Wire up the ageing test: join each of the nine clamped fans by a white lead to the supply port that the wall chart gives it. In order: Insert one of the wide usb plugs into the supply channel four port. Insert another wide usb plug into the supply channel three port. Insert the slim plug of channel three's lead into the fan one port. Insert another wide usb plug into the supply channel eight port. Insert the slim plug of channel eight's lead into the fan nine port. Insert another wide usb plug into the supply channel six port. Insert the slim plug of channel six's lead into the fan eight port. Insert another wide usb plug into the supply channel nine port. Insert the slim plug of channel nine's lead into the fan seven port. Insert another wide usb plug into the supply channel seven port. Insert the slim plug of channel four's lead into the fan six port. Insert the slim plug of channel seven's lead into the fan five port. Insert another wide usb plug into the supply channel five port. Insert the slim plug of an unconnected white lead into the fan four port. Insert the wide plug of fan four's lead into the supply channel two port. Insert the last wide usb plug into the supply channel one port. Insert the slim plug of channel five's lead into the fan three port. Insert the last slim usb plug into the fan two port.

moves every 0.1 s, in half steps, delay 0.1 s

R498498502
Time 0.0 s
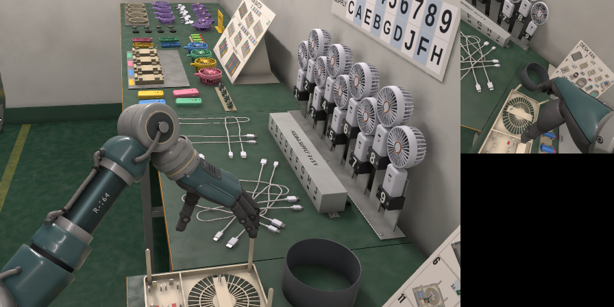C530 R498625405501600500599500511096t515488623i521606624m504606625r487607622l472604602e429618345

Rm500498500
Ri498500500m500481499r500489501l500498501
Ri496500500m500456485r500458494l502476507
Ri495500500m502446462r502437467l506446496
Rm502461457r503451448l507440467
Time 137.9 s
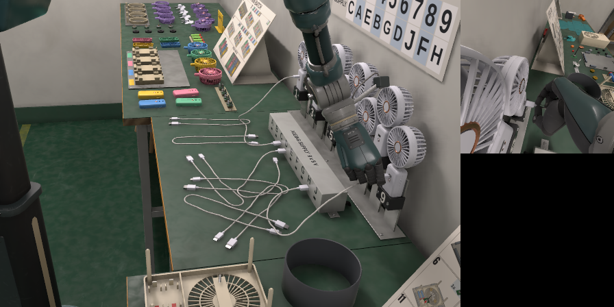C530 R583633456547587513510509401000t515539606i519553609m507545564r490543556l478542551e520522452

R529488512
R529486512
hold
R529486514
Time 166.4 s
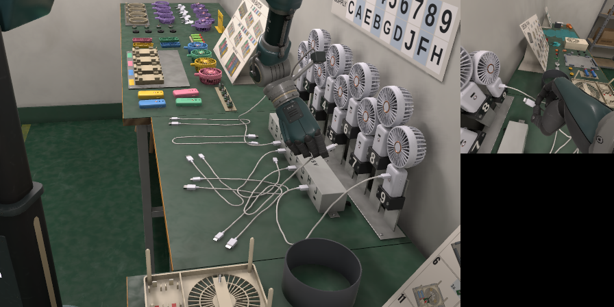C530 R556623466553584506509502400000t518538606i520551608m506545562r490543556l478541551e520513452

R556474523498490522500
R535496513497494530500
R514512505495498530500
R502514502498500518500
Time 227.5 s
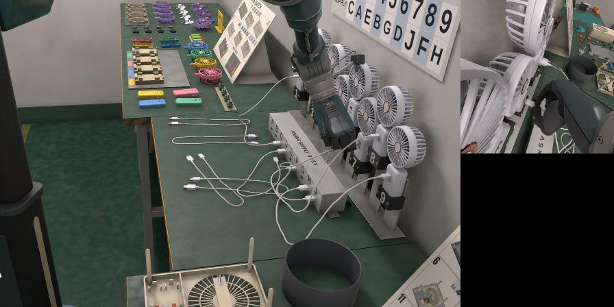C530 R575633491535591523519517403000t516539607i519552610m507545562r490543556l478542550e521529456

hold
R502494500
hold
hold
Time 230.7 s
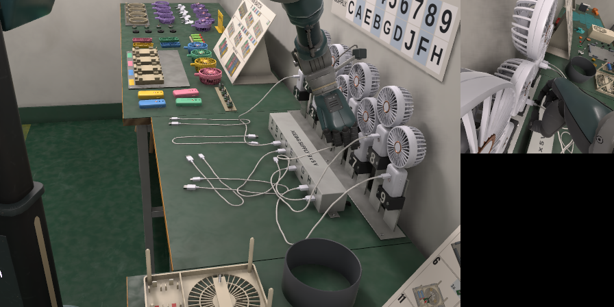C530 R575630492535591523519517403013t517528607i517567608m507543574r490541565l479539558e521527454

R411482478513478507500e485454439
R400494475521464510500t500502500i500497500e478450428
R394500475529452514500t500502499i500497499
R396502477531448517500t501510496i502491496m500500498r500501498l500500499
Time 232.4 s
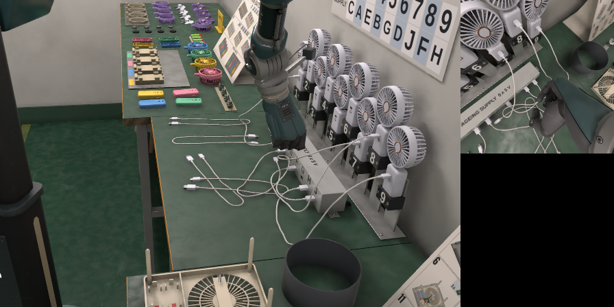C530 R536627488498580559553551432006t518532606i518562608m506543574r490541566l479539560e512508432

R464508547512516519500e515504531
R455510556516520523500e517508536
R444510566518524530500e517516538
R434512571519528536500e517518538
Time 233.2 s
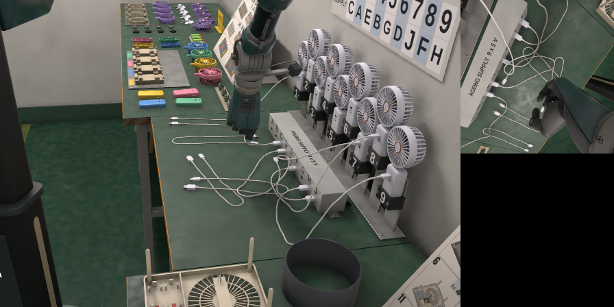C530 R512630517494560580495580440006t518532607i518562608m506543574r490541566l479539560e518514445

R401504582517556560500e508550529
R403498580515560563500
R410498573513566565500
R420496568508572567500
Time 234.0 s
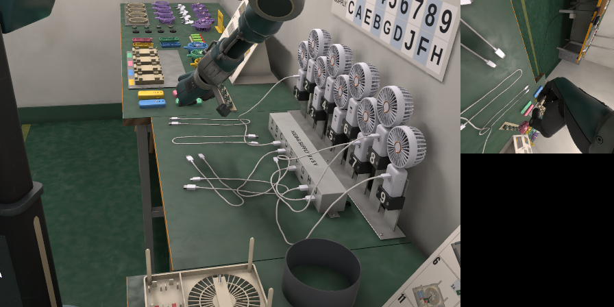C530 R483629545525555580406534506006t518532607i518562608m506543574r490541566l479539560e520535455

R493516515487604583500e466584447
R512518497484598575500e466564447
R521522484485586563500e468548449
R527524470483580557500e468538449
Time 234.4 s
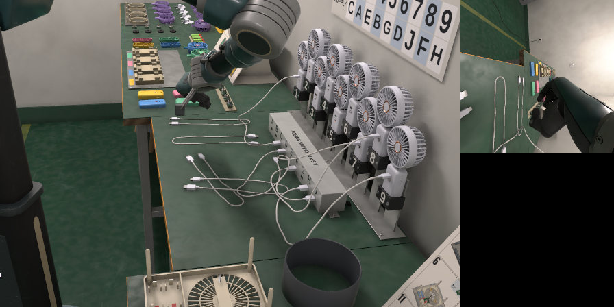C530 R483634546534579550427488568006t518532607i518562608m506543574r490541566l479539560e514549446

R530526458482578553500e468530447
R530528450482572547500e468522449
R529526446482566543500e470514451
R527524444483560537500e472508453
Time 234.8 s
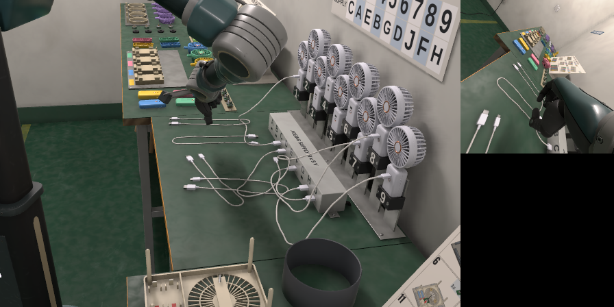C530 R490641536520595523481481596006t518532607i518562608m506543574r490541566l479539560e508556436

R525520444483554533500e475504460
R520516448486548527500e477500462
R516512453488540523500e480500470
R511510461491532517500
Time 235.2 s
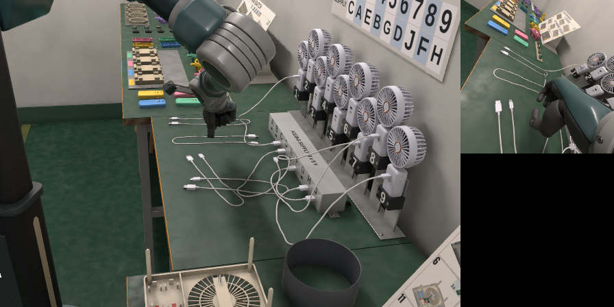C530 R494645523502600507523493597006t518532607i518562608m506543574r490541566l479539560e502557426

R507506470493524513500
R504504480495516508500
R501502490
R500500498498502500500
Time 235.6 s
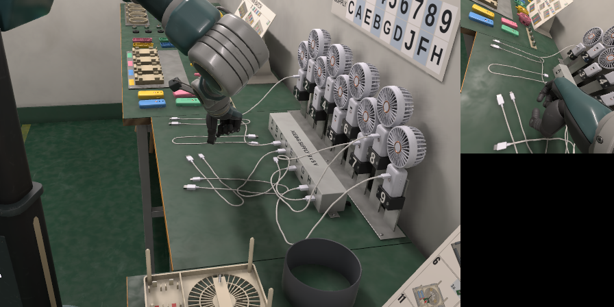C530 R495647517493600503539500592006t518532607i518562608m506543574r490541566l479539560e499557422

hold
hold
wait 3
R498500502
hold
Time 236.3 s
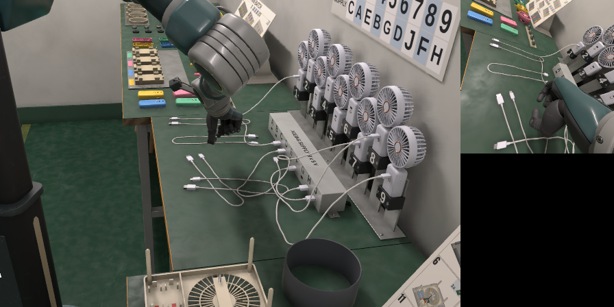C530 R496647517493600503539500592006t518532607i518562608m506543574r490541566l479539560e499557422

hold
hold
R495504484500494500500
R491510463500486500500
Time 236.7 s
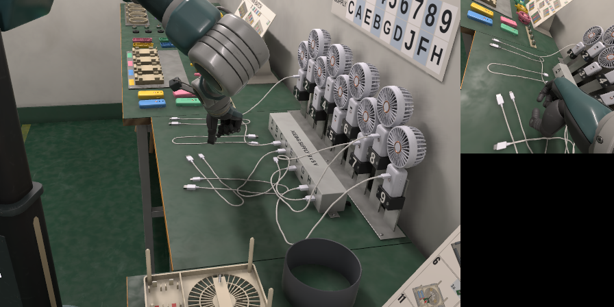C530 R496647517493600503538500592006t518532607i518562608m506543574r490541566l479539560e499557422

R483518434500476500500
R477526414500468500500
R478530406502464500500
R480532410500466500500
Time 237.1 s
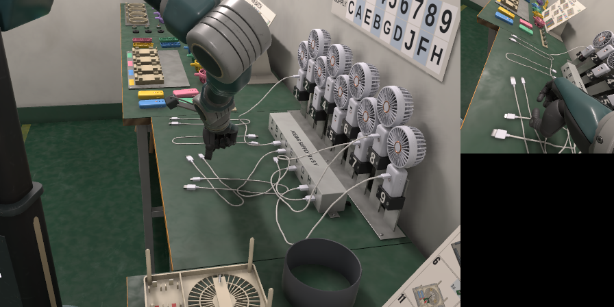C530 R492651502493600501520500598006t518532607i518562608m506543574r490541566l479539560e499549417

R482540430500474500500
R486548453500482500500
R492544477
R497530494
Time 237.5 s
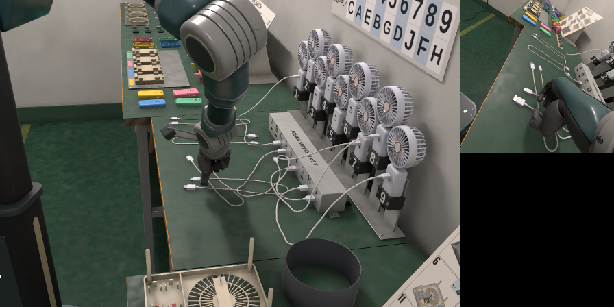C530 R489660488493600501502499600006t518532607i518562608m506543574r490541566l479539560e497547414

R498516502
hold
hold
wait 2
R494500501500498500500
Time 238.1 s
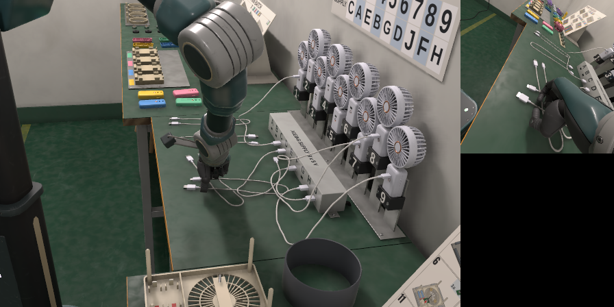C530 R489663488493600501502500600006t518532607i518562608m506543574r490541566l479539560e496550414

R490500503
R488502505
R488502503
R490502503
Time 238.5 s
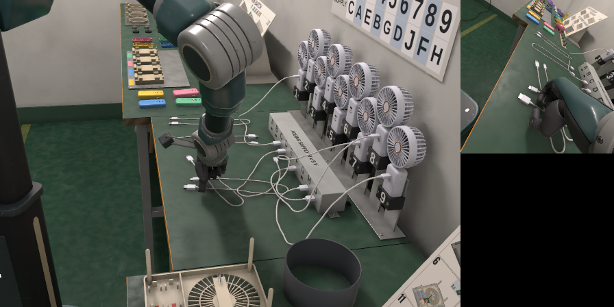C530 R487664489493600501502500600006t518532607i518562608m506543574r490541566l479539560e496551414

R490500503
R490500503
R490502503
R490502503
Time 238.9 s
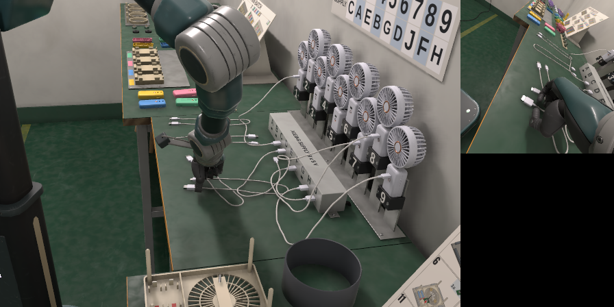C530 R486664489493600500502500600006t518532607i518562608m506543574r490541566l479539560e495552414

R492502503
R498506504
R501508506
R503510506
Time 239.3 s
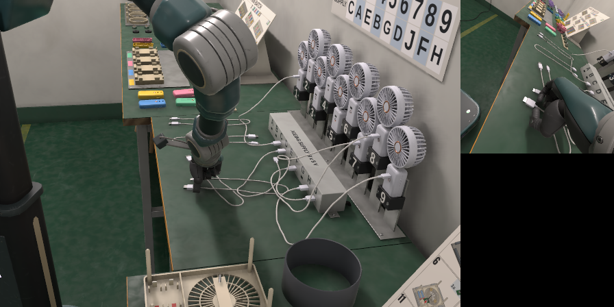C530 R485665490493600500502500600006t518532607i518562608m506543574r490541566l479539560e494553414

R503508506
R503508506
R501508506
R502506504
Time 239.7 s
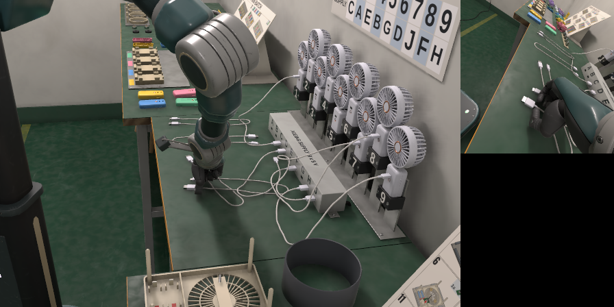C530 R486667491493600501502500600006t518532607i518562608m506543574r490541566l479539560e495555415

R498500502
R498500500
R498500500
hold
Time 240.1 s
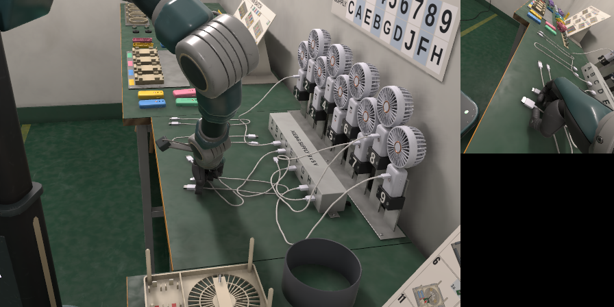C530 R486667491493600501502499600006t518532607i518562607m506543574r490541566l479539560e495555416

hold
Ri500500501
hold
R498502500
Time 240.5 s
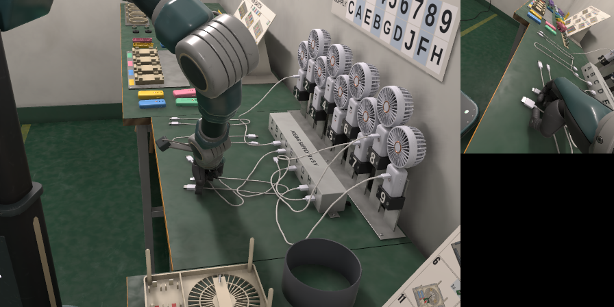C530 R486667491493600501502499600006t518532607i518562608m506543574r490541566l479539560e495555416

Rt500501500i500499500
Rt500505500i501495500
hold
Ri501495500
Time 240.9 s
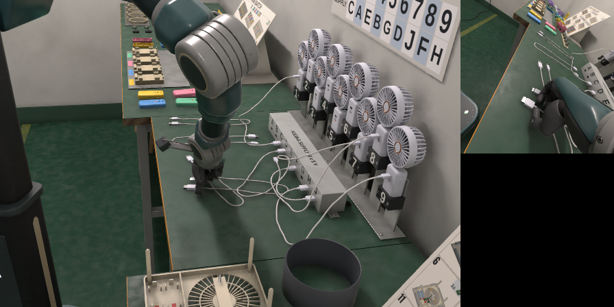C530 R486667491493600501502499600002t518534607i518559608m506543574r490541566l479539560e495555416

Ri500495500
Rt500501500i500495500
Rt500502500i500495500
Rt500503500
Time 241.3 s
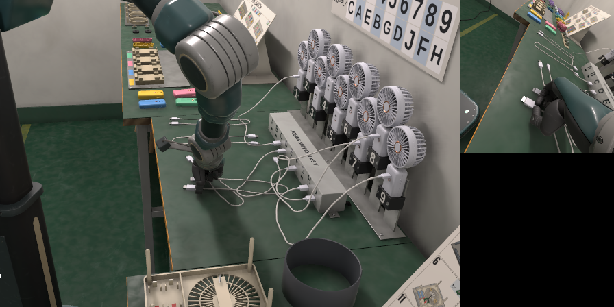C530 R486667491493600501502500600000t518537607i519553608m506543574r490541566l479539560e495555416

Rt500504499
Rt501506496i502494496r500500499l500500499
Rt502515490i503485489m500500497r500500497l500500497
Rt504523482i505478480
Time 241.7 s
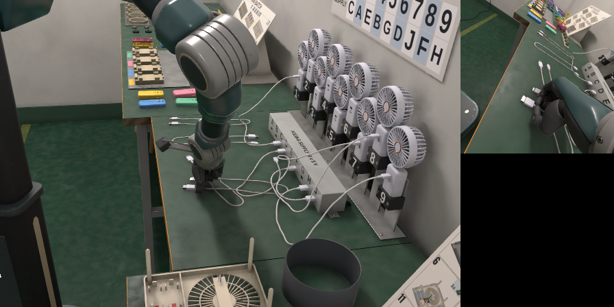C530 R486667491493600501502500600000t518538607i520552609m506543574r490541566l479539559e495555416

Rt504524481i505477478m500500497r500500497l501500497
R498496502t504525481i506476478m500500497r500500497
R498488502m500500497r500500497l501501498
R498480500m500500497r500500497l500501498
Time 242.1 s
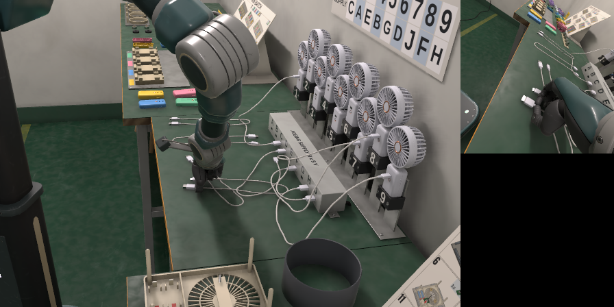C530 R486667491493600501502500600000t517539607i519552609m507543569r490540562l479539556e495555416

R498478500t504525480m500500497r500500497l500500498
R498476502m500500497l500500498
R498474502m500500497r500501498l500501498
R500480502
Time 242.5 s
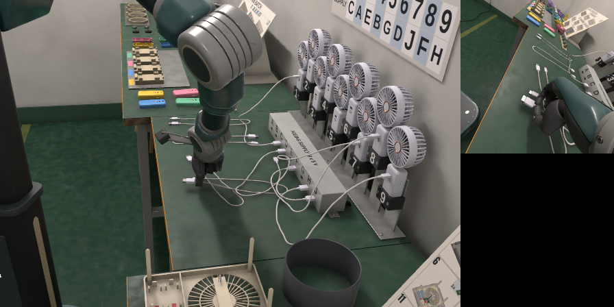C530 R486662491493600501502500600000t517539607i519552609m507543566r490540558l479540553e496551415

Rm500501498r500501498l500501499
R498498502
hold
Rm500501499r499501499l500501499
hold
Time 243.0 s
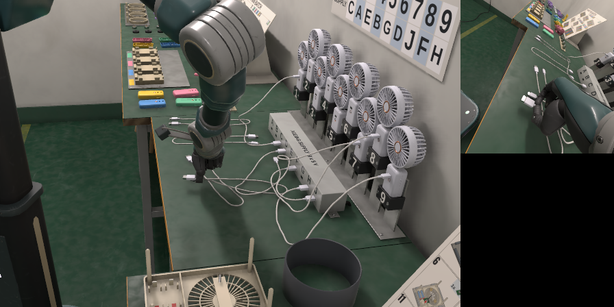C530 R486660491493600501502500600000t517539607i519552609m507545563r490542556l478542551e497549414

R498504500
R498512500
R500520502
R500526502
R498526500
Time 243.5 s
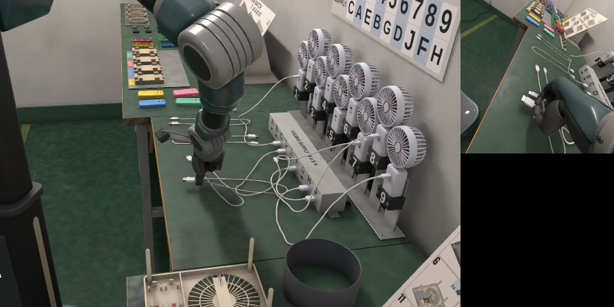C530 R486663491493600501502500600000t517539607i519552609m507545562r490542556l478542551e496551415

R498518500r500501500
R498508502t504522483i506478481m500500501r500501501l501499501
Rt502511492i502491491m500499505r500498503l501498503
Rt501498499i500505497m500499508r500498505l501499505
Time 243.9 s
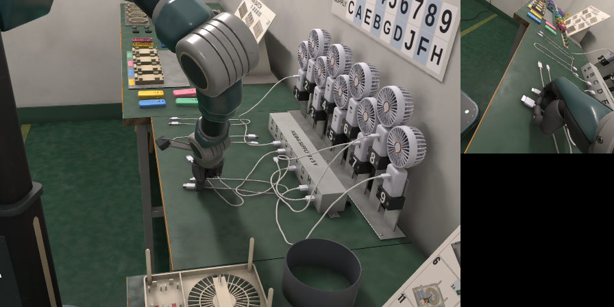C530 R486667491493600501502500600000t517539607i519552609m507545563r490543556l478542551e495555416

Rt500493501i499510499m500499509r500498508l500499505
R498500500t500491502i498510500m499500507l500499503
Rt499494500i498506501r500500504l500500502
Rt500498499i499501500r500500502l500500502
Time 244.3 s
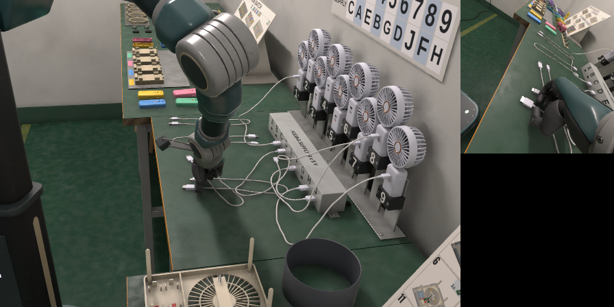C530 R486667491493600501502500600004t518533607i519561607m506544573r490540564l478540557e495555416

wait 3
Rl501499501
hold
R500496502
R500492502
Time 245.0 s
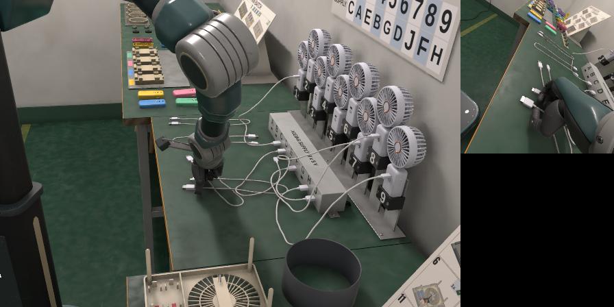C530 R486667491493600501502500600007t518531606i518563607m506544574r490540566l479539559e495555416

R502486500
R508482497
R512484495
R512490497
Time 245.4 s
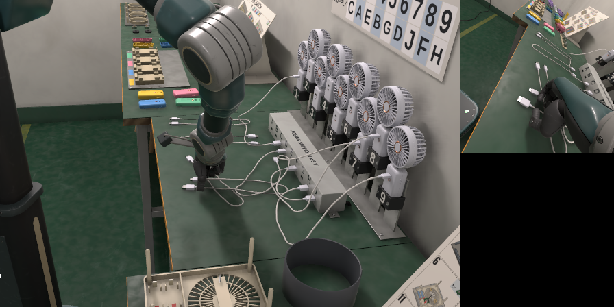C530 R487664490493600500502500600007t518531606i518563607m506544574r490540566l479539559e496552415

R508494499
hold
hold
hold
R496502500
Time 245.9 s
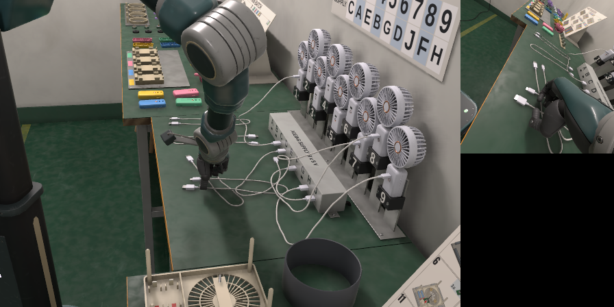C530 R489663490493600501502500600007t518531606i518563607m506544574r490540566l479539559e497550415

R492502499
R490504501
R488504501500498500500
R490502501
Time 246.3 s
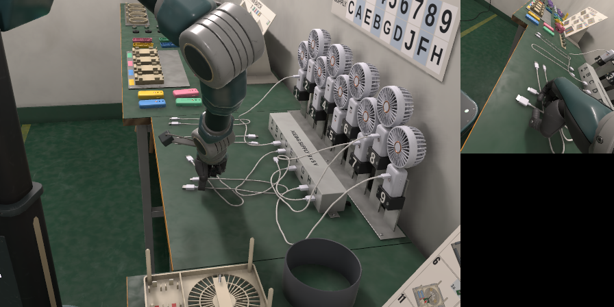C530 R487663490493600501501500600007t518531606i518563607m506544574r490540566l479539559e496551415

R490502501
R490502501
R488504499500498500500
R488504499
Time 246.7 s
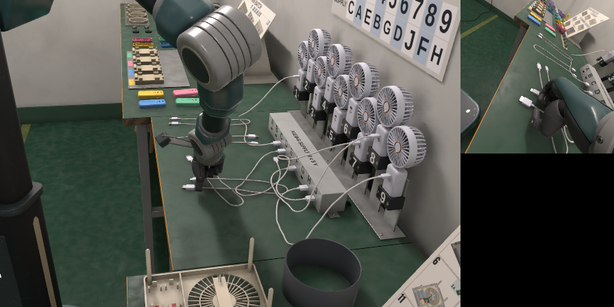C530 R485664490493600501501500600007t518531606i518563607m506544574r490540566l479539559e496552415

R490502501
R494504501
R498508504
R501508506
